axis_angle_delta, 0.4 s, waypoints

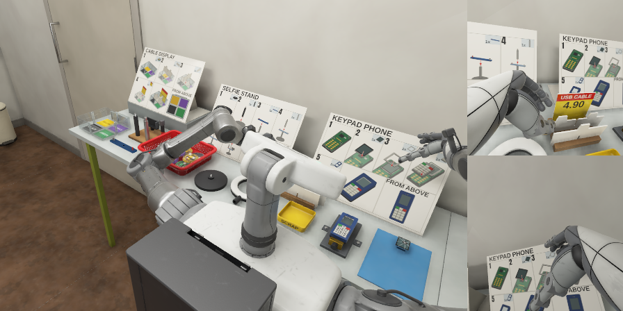R 626 -163 292, 30 77 -56, 95 -23 20, 104, tips 9 -10 133, 25 112 135, 7 113 135, -11 113 131. L 543 220 129, 15 -67 -73, -99 -12 -9, 25, tips 15 -27 134, 26 -68 136, 6 -68 135, -11 -43 72. Base. Camera -314 -194 705, 70 50 -52, 60 -80 5

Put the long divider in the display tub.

right position: -0.1 0.0 0.0; rotation: 0.16 -0.91 0.39 0.1
left position: 0.1 -0.9 -0.5; rotation: 0.34 -0.21 -0.92 2.7; gripper: 1.3; thumb: 0.1 -0.5 0.0; index: -0.1 0.2 0.0; middle: 0.0 0.2 0.0; ring: 0.0 -0.1 0.0
base: 0.0 0.0 0.0
